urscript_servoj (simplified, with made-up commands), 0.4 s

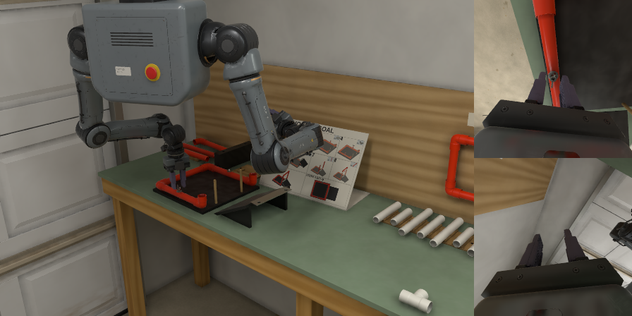R joints -2 14 9 92 -61 19 -26, 505 -155 332, 58 81 11, -63 53 -57, 44. L joints 6 18 -26 88 -78 -71 -28, 345 159 72, 0 0 -100, 76 -65 0, 30. Torso joints 715. Base. Camera -1235 -798 873, 85 38 -36, 39 -92 -4
right: servoj([-0.0420, 0.2514, 0.1547, 1.6002, -1.0622, 0.3239, -0.4598])
right: rq_move(136)
left: servoj([0.1018, 0.3098, -0.4526, 1.5432, -1.3608, -1.2396, -0.4909])
left: rq_move(174)
set_torso([0.715])
set_base([0.000, 0.000, 0.0000])

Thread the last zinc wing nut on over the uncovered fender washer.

right: servoj([-0.0416, 0.2498, 0.1555, 1.6050, -1.0618, 0.3208, -0.4560])
left: servoj([-0.0403, 0.0442, -0.0780, 1.6160, -1.4331, -1.5280, -0.6481])
set_torso([0.713])
set_base([0.000, 0.000, -0.0001])
